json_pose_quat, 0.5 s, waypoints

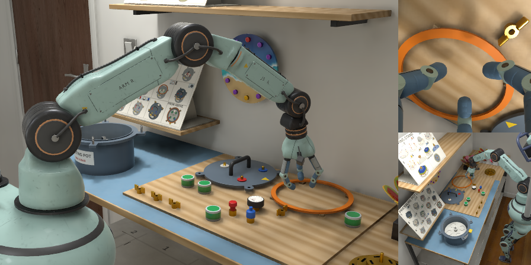R 618 -277 101, 19 -6 -98, -10 99 -8, 47, tips 0 -31 146, 27 16 146, -27 16 147. Base. Camera -558 -956 658, 70 65 -29, 68 -74 0
{"arm": {"position": [0.618, -0.277, 0.101], "rotation": [0.095, -0.051, 0.994, -0.033], "gripper": 0.047, "thumb": [0.000, -0.031, 0.146], "index": [0.027, 0.016, 0.146], "middle": [-0.027, 0.016, 0.147]}, "base": [0.000, 0.000, 0.000]}

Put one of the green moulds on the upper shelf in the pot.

{"arm": {"position": [0.633, -0.355, 0.077], "rotation": [0.101, -0.039, 0.994, -0.034], "gripper": 0.046, "index": [0.027, 0.015, 0.146], "middle": [-0.027, 0.016, 0.146]}, "base": [0.000, -0.001, 0.000]}
